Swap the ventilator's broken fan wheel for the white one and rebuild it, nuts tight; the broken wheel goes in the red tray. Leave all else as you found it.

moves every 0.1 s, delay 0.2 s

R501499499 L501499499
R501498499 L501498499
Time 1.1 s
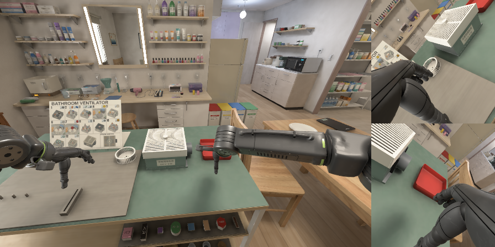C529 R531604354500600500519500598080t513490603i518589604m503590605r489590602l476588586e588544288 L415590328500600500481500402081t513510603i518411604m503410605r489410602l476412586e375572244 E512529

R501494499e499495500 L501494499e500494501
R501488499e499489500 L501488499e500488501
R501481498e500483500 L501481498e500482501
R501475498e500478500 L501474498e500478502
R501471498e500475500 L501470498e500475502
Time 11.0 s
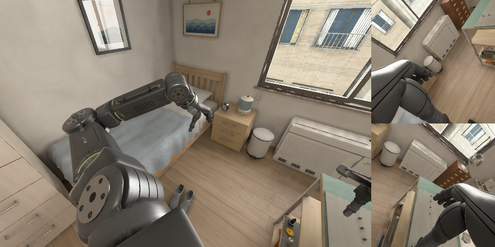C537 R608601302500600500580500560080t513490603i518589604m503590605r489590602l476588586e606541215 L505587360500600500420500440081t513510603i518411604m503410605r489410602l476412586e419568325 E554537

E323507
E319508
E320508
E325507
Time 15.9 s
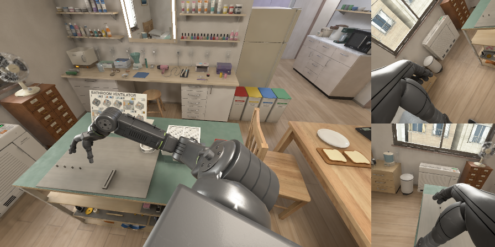C542 R409619337474586457411495545080t513489603i520589604m505590605r492534556l482533550e512614328 L381585174500600500589500455081t513510603i518411604m503410605r489410602l476412586e450567111 E438542

R621540586516517486500e567506485
R620530574516515484500e561500486
R615520562515512483500e555495487
R606511551514510483500e548493489
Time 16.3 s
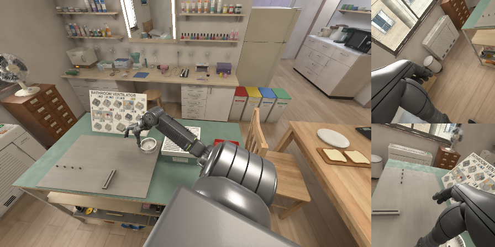C542 R445635369477594476422496562080t513489603i520589604m505590605r492534556l482533550e534617323 L380585174500600500589500454081t513510603i518411604m503410605r489410602l476412586e450567111 E438542

R593504540512508485500e541491491
R578499531511507487500e533491493
R560497522508505489500e525492494
R542497515506503492500
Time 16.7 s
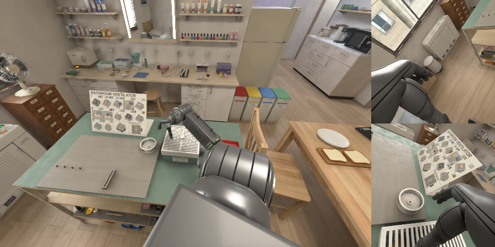C542 R478639387491599493429499570080t513489603i520589604m505590605r492534556l482533550e548615320 L380585174500600500589500454081t513510603i518411604m503410605r489410602l476412586e449566111 E438542

R524497508503502495500
R511498503502501497500
R504499501
hold
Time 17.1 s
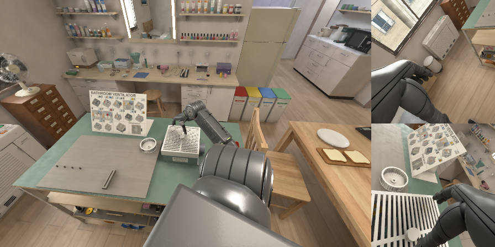C542 R492639392499600499431500572080t513489603i520589604m505590605r492534556l482533550e552614319 L380585174500600500589500455081t513510603i518411604m503410605r489410602l476412586e449566111 E438542

hold
R502507499t500503501i500495501m500497500e506497500
R503515498t500508501i500489501m500492500e511495499
R505525496t500512501i500486501m500488500e510498495
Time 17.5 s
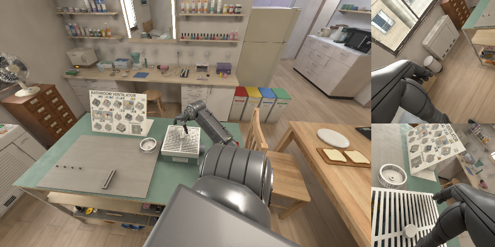C542 R493639392500600500431500573080t513489603i520589604m505590605r492534556l482533550e553613319 L380585174500600500589500455081t513510603i518411604m503410605r489410602l476412586e449567111 E438542

R506531496t500512500i500488500m500488500
R505532496t500511500i500489500m500488500
R503530497t500506500i500496500m500490500
R502525498t500507500i500496500m500495500
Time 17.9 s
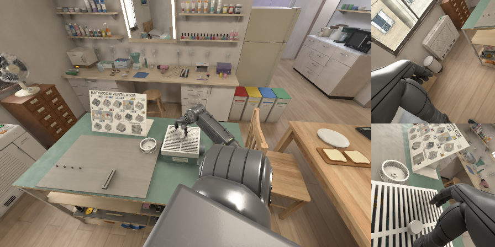C542 R494645392500600500432500573062t513501605i520574606m505578605r492534556l482533550e555613318 L380585174500600500589500455081t513510603i518411604m503410605r489410602l476412586e449566111 E438542

R501520499m500499500
R501513499t501517498i500492499m500494499r500500498l500500499
Rt500502500i500499500m500498500r500500499l501500500
Rt500498500
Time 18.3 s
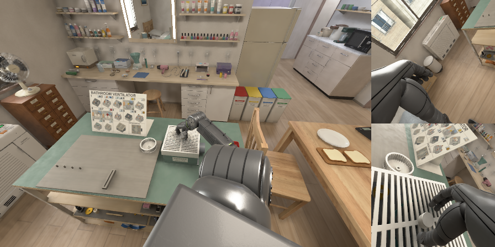C542 R494655391500600500431500573045t513511604i520568605m505570605r492534556l482533550e555615315 L380585174500600500589500455081t513510603i518411604m503410605r489410602l476412586e449566111 E438542

Rr500500501l500500501
hold
Ri500501500
Rt500505500i500495500m500495500
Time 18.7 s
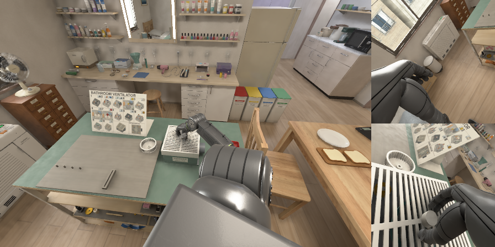C542 R494656391500600500431500573042t513512604i520567606m505567605r492534555l482533550e554615315 L380585174500600500589500455081t513510603i518411604m503410605r489410602l476412586e449566111 E438542

hold
Rt500505500i500495500m500495500
Rt500504500i500494500m500495500
Rt500504500i500494500m500495500
Rt500504500i500494500m500495500
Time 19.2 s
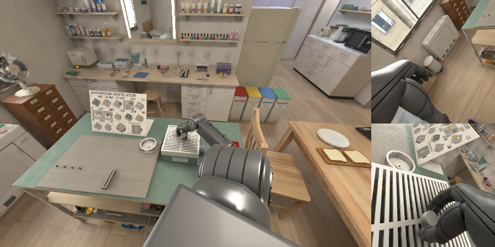C542 R494656391500600500431500573034t513516604i520562606m505563605r492534556l482533550e555615315 L380585174500600500589500455081t513510603i518411604m503410605r489410602l476412586e449566111 E438542

Rt500504500i500494500m500495500
Rt500504500i500494500m500495500
Rt500504500i500499500m500499500
Rt499500500i500497499m500499499
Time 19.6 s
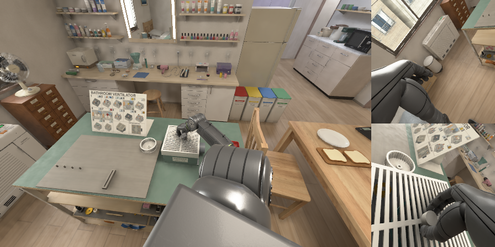C542 R494656391500600500431500573024t513520604i520556606m505557605r492534556l482533550e555615315 L380585174500600500589500455081t513510603i518411604m503410605r489410602l476412586e449566111 E438542

Rt501513496i499491497m500493497r500500499l500500499
Rt502524491i498485495m499486494r500500497l501500498
Rt504532486i497481493m499483492
Rl501500498
R501497500i497481493m499483493r500500498l500500498
R501493500r500500498
R501489500r500500498l500500498
R501486500
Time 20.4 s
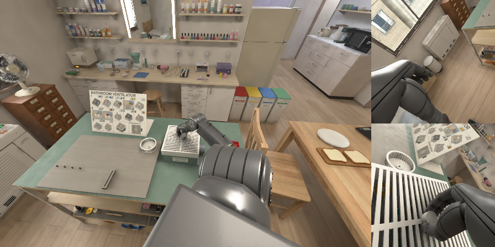C542 R494656391500600500431500573017t513524604i520553606m505555605r492534552l483533548e555615315 L380585174500600500589500455081t513510603i518411604m503410605r489410602l476412586e449566111 E438542

R501486499t504532485i497483493r500500498l501501498
hold
R500495500
Rt503532485r500501498l500500498
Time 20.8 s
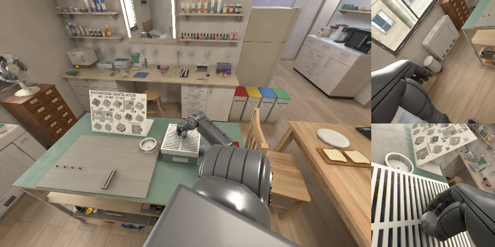C542 R494652391500600500432500573017t513523604i521552606m503553605r492534550l483534545e555614315 L380585174500600500589500455081t513510603i518411604m503410605r489410602l476412586e449566111 E438542

hold
hold
hold
R501499499i496482492r499501499l500501500
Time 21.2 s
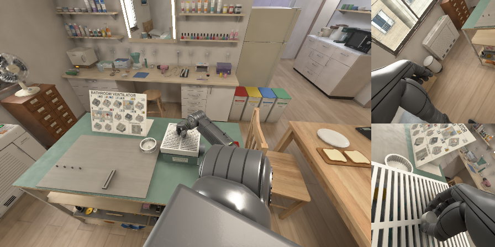C542 R494652391500600500431500573017t513523604i521552606m503554605r492534548l482534544e555614316 L380585174500600500589500455081t513510603i518411604m503410605r489410602l476412586e449566111 E438542

R501499499
R502499499
hold
hold
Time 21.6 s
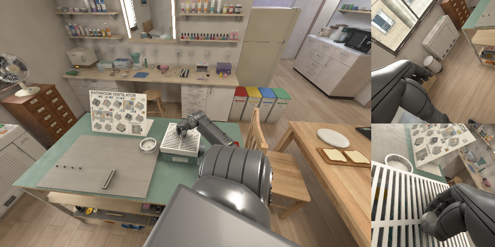C542 R494652391500600500431500573017t513523604i520553606m503554605r491535547l482535543e555614316 L380585174500600500589500455081t513510603i518411604m503410605r489410602l476412586e449566111 E438542

R501499499t502531486r500501500
hold
hold
R501492499t501528488i498484494m502486493
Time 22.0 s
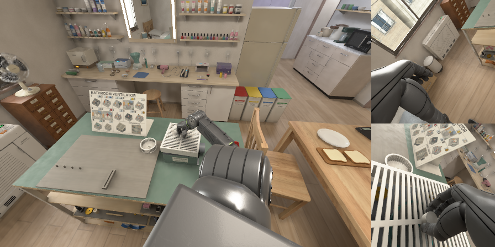C542 R494652391500600500431500573017t513523604i520553606m503553605r491536547l482535543e555614315 L380585174500600500589500455081t513510603i518411604m503410605r489410602l476412586e449566111 E438542

R501484498t501525490i498486495m502488494
R500477492t500523492i498487496m502489495
R498475483t501521493i498488496m500489496
R495481465t502520493m500489495
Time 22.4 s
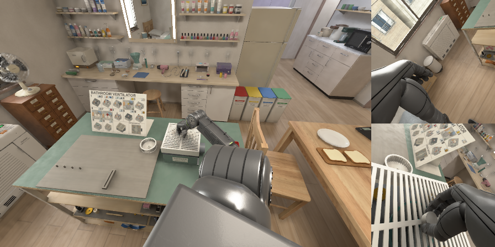C542 R495650391500600500432500573017t512523604i520552605m505554605r491536547l482535543e556614316 L380585174500600500589500455081t513510603i518411604m503410605r489410602l476412586e449566111 E438542

R493487450t503520494i498490496m500490496e518502476
R491494437t504519494e523501470
R490498430e523500467
R489499428t504519494m499491496e525496469
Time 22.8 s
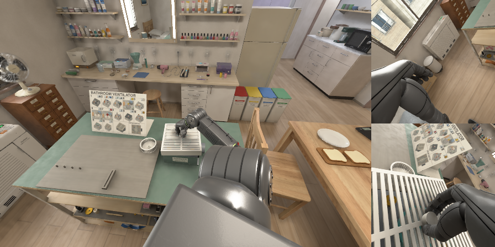C542 R493644382500600501432500573018t510523604i520552606m506555606r491536547l482535543e559614312 L380585174500600500589500455081t513510603i518411604m503410605r489410602l476412586e449566111 E438542

R489500427e521497468
R489501427t504518494
R489504428
R490518436
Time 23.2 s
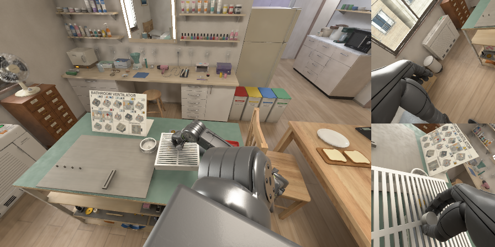C542 R490643360500600501432499573018t511522604i520552605m506555605r491536547l482535543e567614302 L380585174500600500589500455081t513510603i518411604m503410605r489410602l476412586e449566111 E438542

R492534447
R494551462
R496560475
R498560484
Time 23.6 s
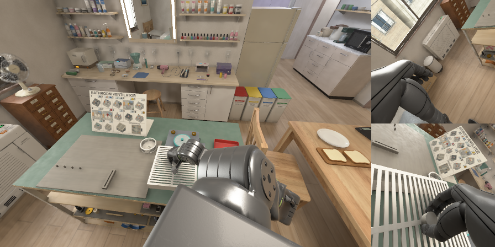C542 R487650337500600501432500573018t512522604i520552605m505554605r491536547l482535543e569617284 L380585174500600500589500455081t513510603i518411604m503410605r489410602l476412586e449566112 E438542

R499555490
R500543494
R501531497
R501521499
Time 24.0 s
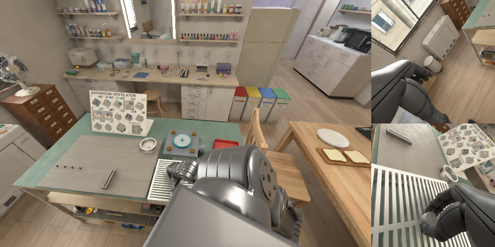C542 R486667332500600500432500573018t513522604i520552605m505554605r491536547l482535543e567619278 L380585174500600500589500455081t513510603i518411604m503410605r489410602l476412586e449566112 E438542

R501515500
hold
hold
hold
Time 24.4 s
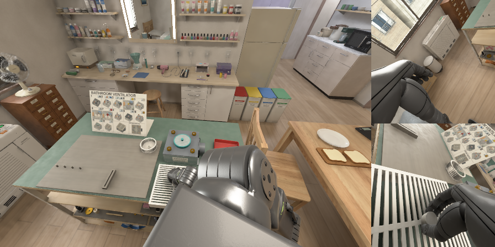C542 R486677331500600500431500573018t513522604i520552605m505554605r491536547l482535543e565620276 L380585174500600500589500455081t513510603i518411604m503410605r489410602l476412586e449567112 E438542

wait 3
R501500502
Rt504519494i498490497
hold
hold
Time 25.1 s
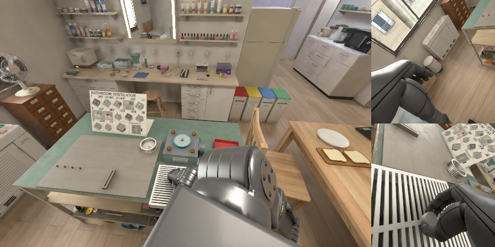C542 R486677331500600500432500573018t513522604i520552605m505554605r491536547l482535543e565620276 L380585174500600500589500455081t513510603i518411604m503410605r489410602l476412586e449566112 E438542

hold
R500500501t501510498i499495499m500496499
Rt499500500i500499500m500500501
Rt500499500i500501500m500501500
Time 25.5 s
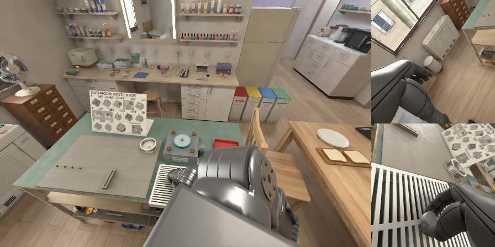C542 R486677331500600500431500573021t513521605i520553606m505555606r491536547l482535543e565620276 L380585174500600500589500455081t513510603i518411604m503410605r489410602l476412586e449567112 E438542

Rt500499500i500502500m500502500
Rt500499499i500502499m500502499
R501500500t500498500i500503500m500503500
Rt500492500i500510500m500508500r500498502l500499501
Rt500490500i500513500m500510500r500499502l500498504
Rt500493500i500510500m500508500r500498506
hold
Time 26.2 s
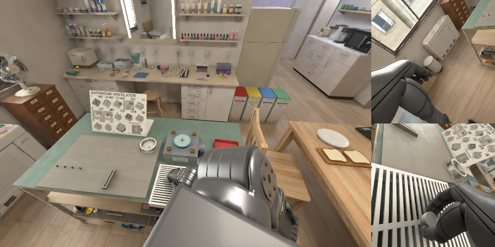C542 R486677331500600500432500573033t513515604i520561606m505561605r491535548l482534544e565620276 L380585174500600500589500455081t513510603i518411604m503410605r489410602l476412586e449566112 E438542

Rr500500503
Rr500500502l500500501
Rt500501500r500500502
Rl501500501
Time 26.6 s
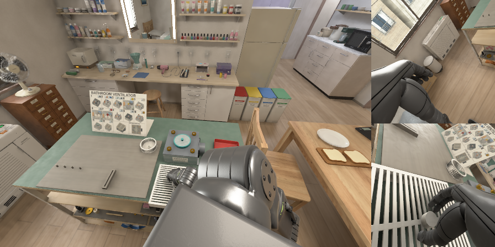C542 R486677331500600500432500573044t513511604i520568606m505567605r492534555l482533548e565620276 L380585174500600500589500455081t513510603i518411604m503410605r489410602l476412586e449566112 E438542

Rl501500501
Rl501500501
Rl500500502
hold
R501499501t500503500i500496500m500497500
R501493500i499498500m500498500
R501485501t500509499i499495499m500495499r500500499l500500499
R501477502t500501500i500498500m500499500r500500501l501500500
R501472506t500507499i500495499m500496499r500500499l500500499
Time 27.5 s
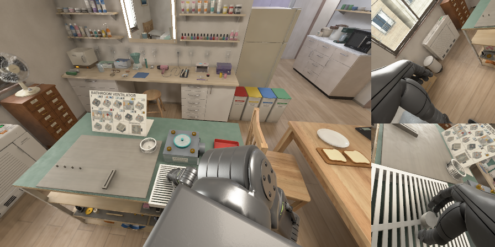C542 R486677331500600500432500573040t513513604i520566606m505565605r492534555l482533550e565620276 L380585174500600500589500455081t513510603i518411604m503410605r489410602l476412586e449566112 E438542

R503468517t500498500i501500500m500501500r500500501l500500501
R505466530i500501500
R507466543
R508468552
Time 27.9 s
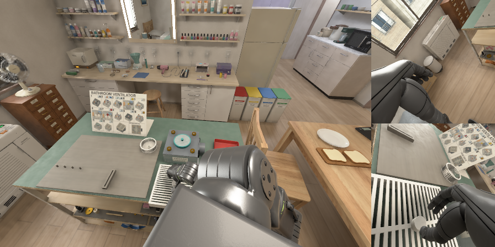C542 R486667334500600500432500573032t513518604i520562605m505563605r492534555l482533550e567618282 L380586174500600500589500455081t513510603i518411604m503410605r489410602l476412586e449567112 E438542

R509470558
R510473561
R510477564
R510482565
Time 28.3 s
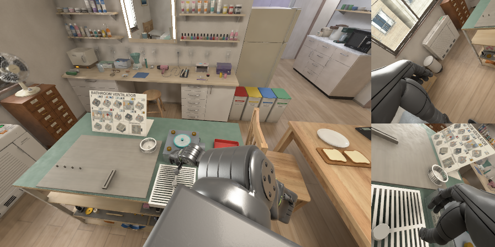C542 R488658348500600500431500573036t513515604i520564605m505564605r492534556l482533551e568616293 L380585174500600500589500454081t513510603i518411604m503410605r489410602l476412586e449567112 E438542

R510486566
R511489565
R510490559
R509492551
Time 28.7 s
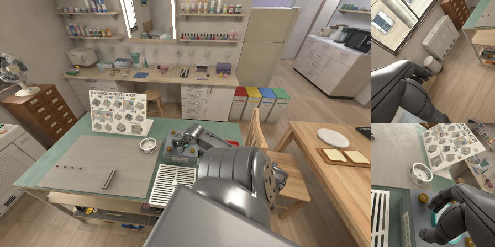C542 R491651372500600499431501573036t513515604i520564605m505564605r492534556l482533551e566609311 L380585174500600500589500454081t513510603i518411604m503410605r489410602l476412586e449567111 E438542

R507494540
R505495529
R504497517
hold
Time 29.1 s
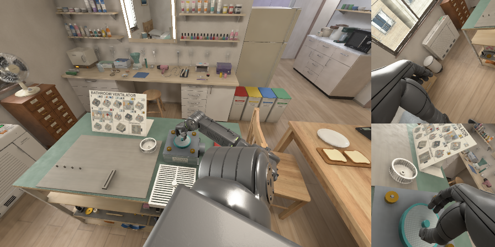C542 R494649387500600499431501573036t513515604i520564605m505564605r492534556l482533551e563606319 L380585174500600500589500455081t513510603i518411604m503410605r489410602l476412586e449566111 E438542

hold
hold
hold
hold
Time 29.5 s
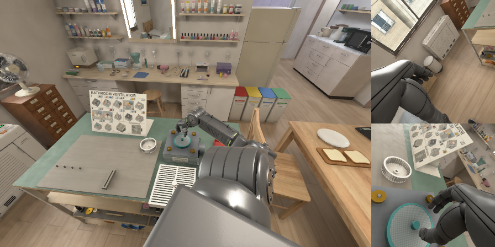C542 R494649391500600500431500573036t513515604i520564605m505564605r492534556l482533551e562605321 L380585174500600500589500455081t513510603i518411604m503410605r489410602l476412586e449566111 E438542

hold
R500500499
R500500498
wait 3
R501507499
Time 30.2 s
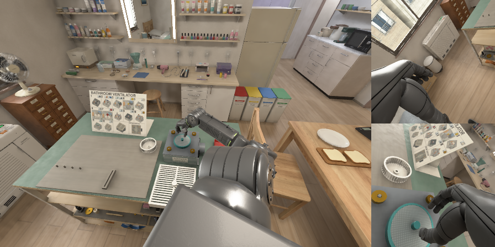C542 R494649391500600500431500573036t513515604i520564605m505564605r492534556l482533551e562605321 L380585174500600500589500455081t513510603i518411604m503410605r489410602l476412586e449566111 E438542

R501516499
R501524500
R501527500
R501526499
R501522499
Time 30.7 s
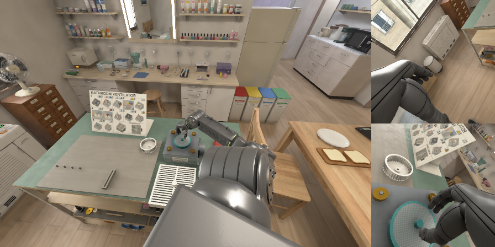C542 R494654391500600500431500573036t513515604i520564605m505564605r492534556l482533551e561607320 L380585174500600500589500455081t513510603i518411604m503410605r489410602l476412586e449566111 E438542

hold
R500507499
hold
hold
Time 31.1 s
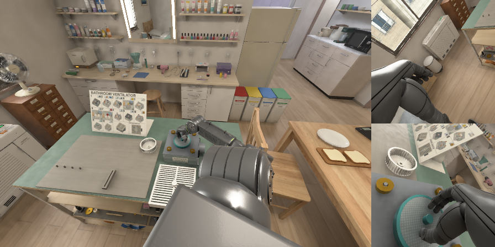C542 R494660391500600500431500573036t513515604i520564605m505564605r492534556l482533551e560608319 L380585174500600500589500455081t513510603i518411604m503410605r489410602l476412586e449566111 E438542

hold
Rt500502500i500497500m500498500
Rt500504500i500495500m500496500
Ri500495500
Rt500503501i500495500m500496501
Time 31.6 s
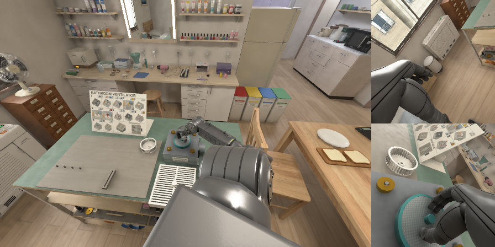C542 R494661391500600500431500573034t513516604i520562605m505563605r492534556l482533551e560609319 L380585174500600500589500455081t513510603i518411604m503410605r489410602l476412586e449566111 E438542

Rt500503501i500495500m500496501
Rt500503500i500495500m500495500
R501500500t499505500i500495500m500494500
Rt499505500i500495500m500494500
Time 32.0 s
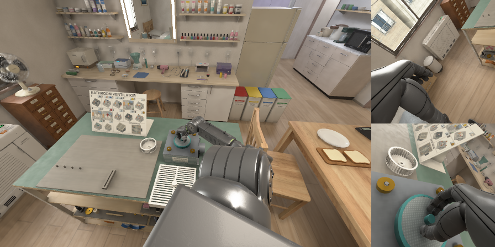C542 R494661391500600500431500573024t513520605i520556605m505558606r492534556l482533551e560609319 L380585174500600500589500455081t513510603i518411604m503410605r489410602l476412586e449566111 E438542

Rt500505500i500494500m500495500
Rt500505500i500494500m500494500
Rt500505500i500494500m500499500
Rt500501500i500494500
